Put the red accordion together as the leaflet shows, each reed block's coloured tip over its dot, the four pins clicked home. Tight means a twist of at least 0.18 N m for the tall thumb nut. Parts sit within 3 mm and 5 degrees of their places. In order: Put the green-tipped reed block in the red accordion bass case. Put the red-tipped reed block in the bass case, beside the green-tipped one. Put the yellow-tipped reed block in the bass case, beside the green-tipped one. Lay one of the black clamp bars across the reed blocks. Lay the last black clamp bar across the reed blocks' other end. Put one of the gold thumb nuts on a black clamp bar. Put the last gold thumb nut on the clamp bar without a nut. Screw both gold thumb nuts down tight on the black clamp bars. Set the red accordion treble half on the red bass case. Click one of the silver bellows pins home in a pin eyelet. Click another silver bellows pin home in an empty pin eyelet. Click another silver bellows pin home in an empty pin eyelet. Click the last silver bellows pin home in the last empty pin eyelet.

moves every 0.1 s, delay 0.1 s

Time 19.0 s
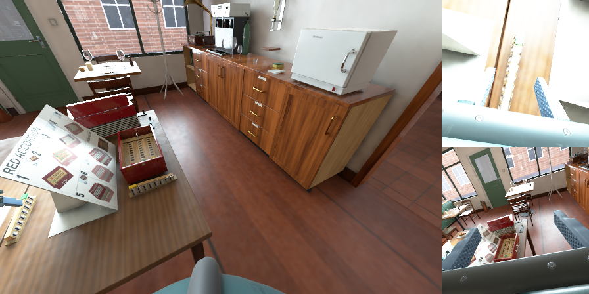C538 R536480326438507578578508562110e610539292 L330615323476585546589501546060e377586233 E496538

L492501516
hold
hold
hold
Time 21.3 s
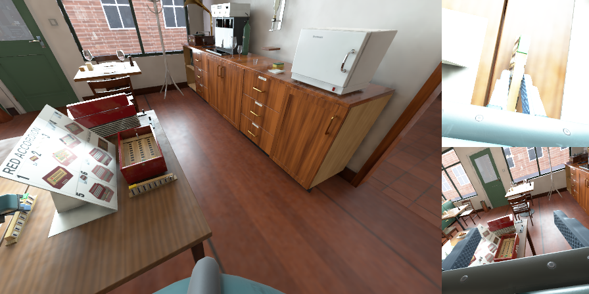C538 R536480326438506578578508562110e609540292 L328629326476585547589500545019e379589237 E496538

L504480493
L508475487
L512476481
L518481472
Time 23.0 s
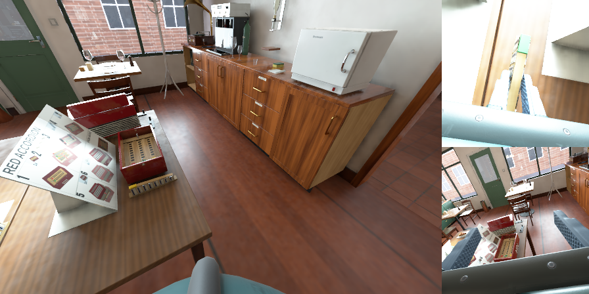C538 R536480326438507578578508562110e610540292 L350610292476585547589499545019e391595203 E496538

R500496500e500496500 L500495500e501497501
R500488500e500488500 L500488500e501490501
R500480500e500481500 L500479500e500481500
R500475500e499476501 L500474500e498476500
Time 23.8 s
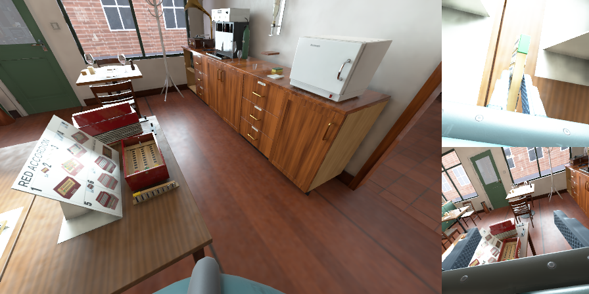C538 R535478326438507578578508562110e609538292 L350608292476585548589499545019e390594204 E496538

R501479500e500479500 L501479500e500479499
R500482500e501482499 L500482500e501480499
R500488499e503486497 L500487500e503482499
R500495500
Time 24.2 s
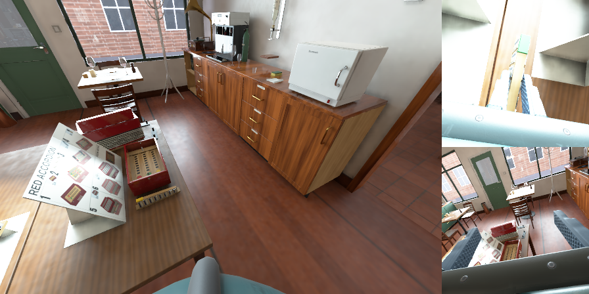C538 R536479326438507578578508562110e609539292 L350609292476585548589499545019e390595204 E496538

hold
R500500500
hold
hold
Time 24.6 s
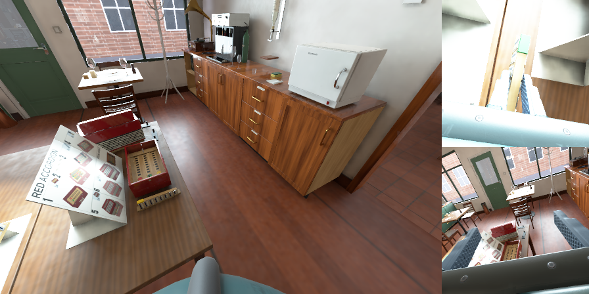C538 R536480326438507578578508562110e610540292 L351610292476585547589499545019e391595204 E496538

L500498500
hold
B501498502
B501497503
B502496504
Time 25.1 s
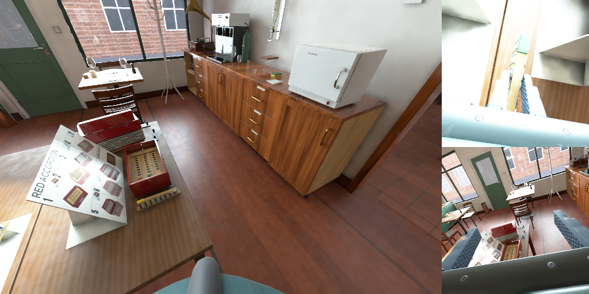C538 R536480326438507578578508562110e610540292 L351610292476585548589499545019e391595204 E496538

B502495505
B503494507
B503493508
B504491509
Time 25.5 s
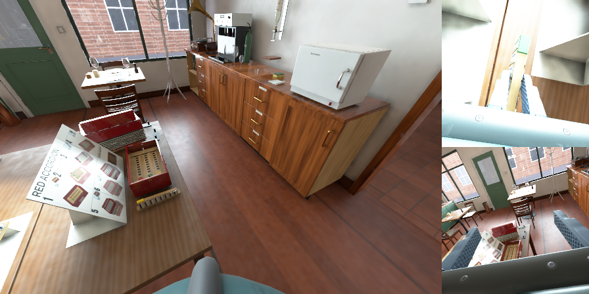C538 R536480326438506578578508562110e610540292 L350610292476585548589499545019e391595204 E496538

B504490510
B504489511
B505489512
B505487513
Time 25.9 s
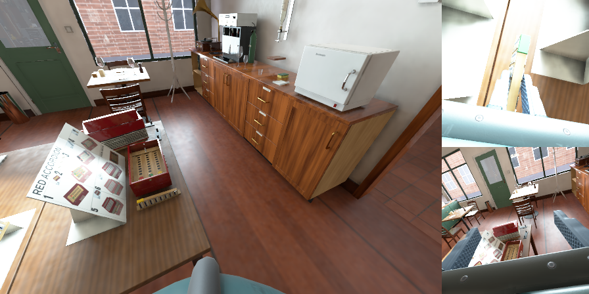C538 R536480326438507578578508562110e610539293 L350610292476585548589499545019e391595203 E496538

B506486514
B506485515
B507484516
B507483518
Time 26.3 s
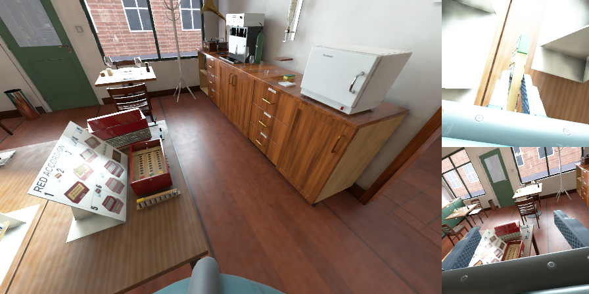C538 R536480326438507578578508562110e610540293 L350610292476585548589499545019e392595203 E496538

B508482519
B508481520
B509480520
B509479521
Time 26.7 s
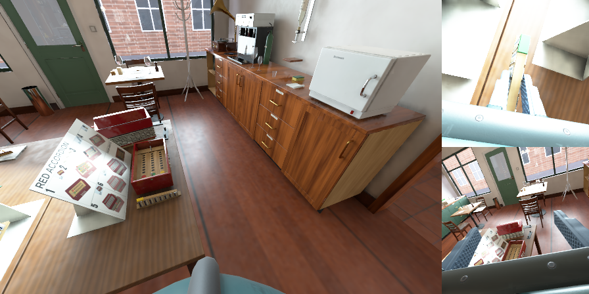C538 R536480326438507578578508562110e610539293 L350610292476585548589499545019e392595203 E496538

B510478523
B510478524
B511477525
B511476525
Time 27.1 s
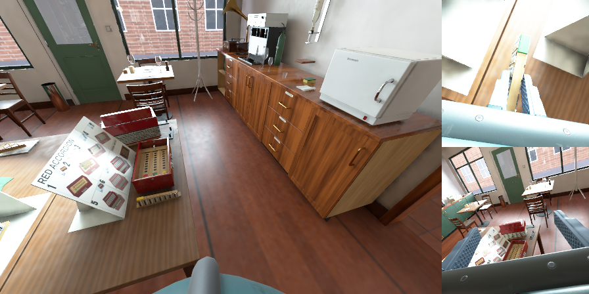C538 R536480326438507578578508562110e610539293 L350610292476585548589499545019e392595203 E496538

B511474527
B511473528
B512472528
B513472529
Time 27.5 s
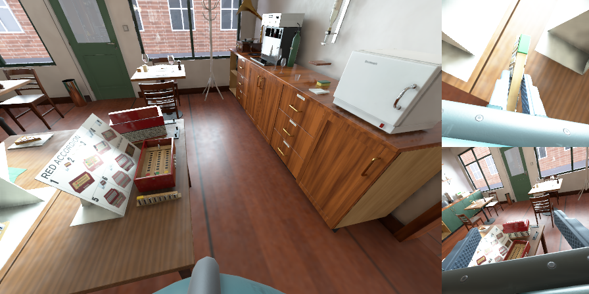C538 R536480326438506578578508562110e610539294 L350610292476585548589499545019e392595203 E496538

B513471530
B513470531
B513470532
B514469533
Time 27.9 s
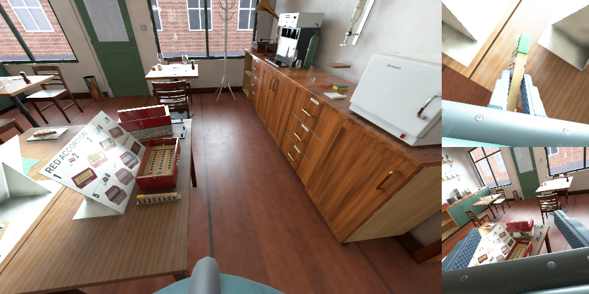C538 R536480326438507578578508562110e610539294 L350610292476585548589499545019e392595203 E496538

B515468533
B515467534
B515467535
B515466535
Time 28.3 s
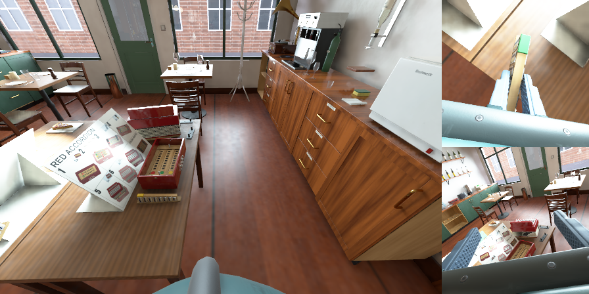C538 R536480326438507578578508562110e610539294 L350610292476585548589499545019e393595203 E496538

B515465536
B516465537
B516465537
B517464538
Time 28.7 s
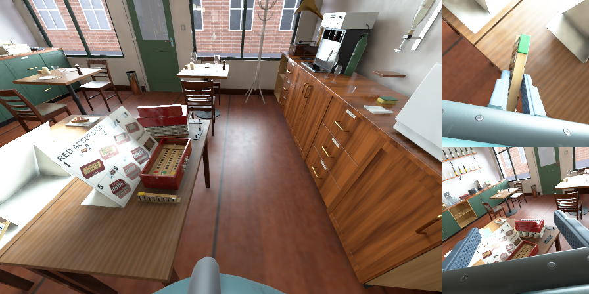C538 R536480326438506578578508562110e610539294 L350610292476585548589499545019e393595203 E496538

B517463539
B517462539
B517462539
B517462540
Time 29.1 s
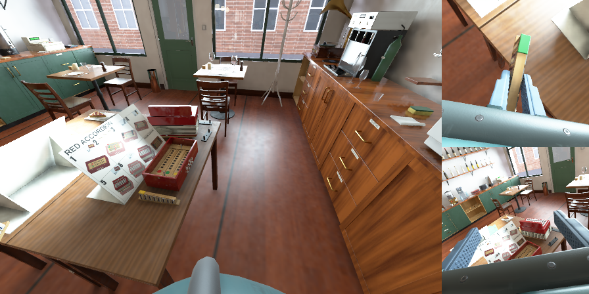C538 R536480326438507578578508562110e610539294 L350610292476585548589499545019e393595203 E496538

B518461541
B518461541
B518460542
B518460542
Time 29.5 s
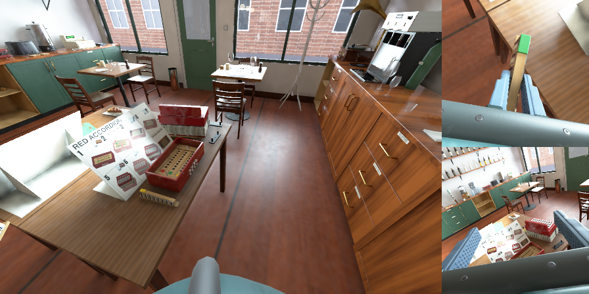C538 R536480326438507578578508562110e610539294 L350610292476585548589499545019e393595203 E496538

B519460542
B519460542
B519459543
B519459543
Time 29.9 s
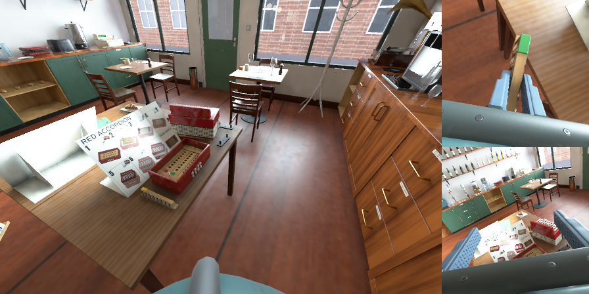C538 R536480326438507578578508562110e611539295 L350610292476585548589499545019e393595203 E496538

B518459543
B519458543
B519458543
B519459543
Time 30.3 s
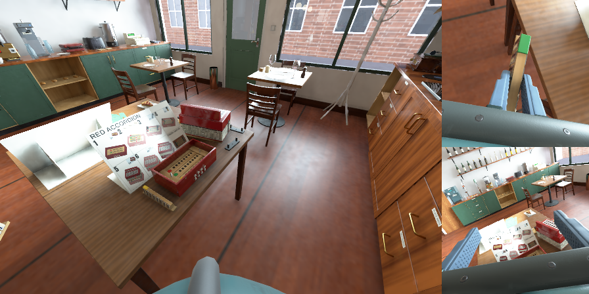C538 R536480326438507578578508562110e611540295 L350610292476585548589499545019e393595203 E496538

B519459544
B519458544
B519458544
B519458544
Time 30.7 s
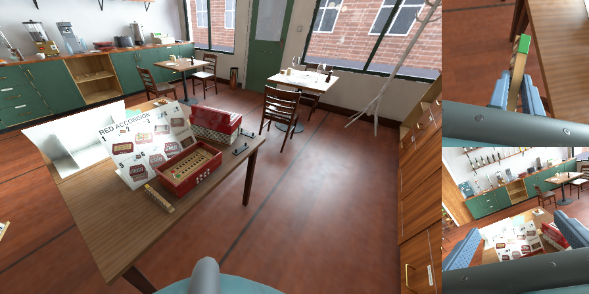C538 R536480326438507578578508562110e611539295 L350610292477585548589499545019e393595203 E496538

B520458544
B520458544
B519458544
B519458544
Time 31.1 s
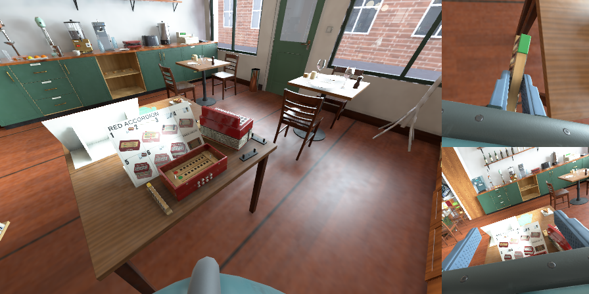C538 R536480326438507578578508562110e610539294 L350610292476585548589499545019e393595203 E496538

B519458544
B519459543
B519459542
B519459543
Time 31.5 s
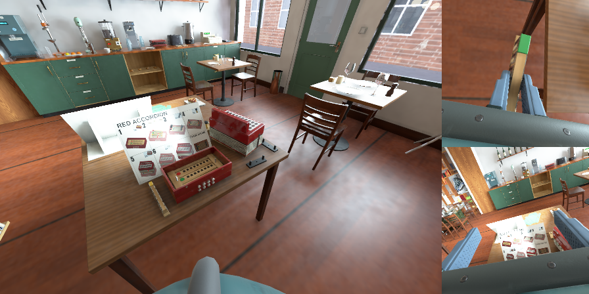C538 R536480326438507578578508562110e610539295 L350610292476585548589499545019e393595203 E496538

B519459543
B518460542
B518460542
B518460542
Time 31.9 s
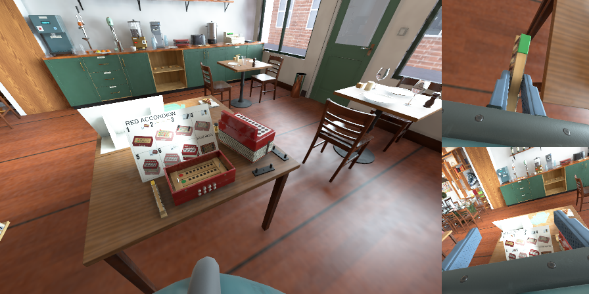C538 R536480326438507578578508562110e610539295 L350610292476585548589499545019e393595203 E496538

B518461541
B518461541
B518461541
B518461540
